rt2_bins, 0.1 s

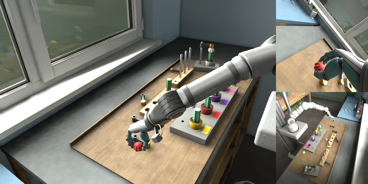R 484 443 77, 0 0 -100, 99 11 0, 26, tips 13 20 104, 20 59 105, 5 58 105. Base. Camera 149 877 615, 51 -69 -52, -82 -57 -5

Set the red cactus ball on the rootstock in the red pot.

0 120 115 137 128 129 114 220 128 128 128 128 128 128 128 128 128 128 128 128
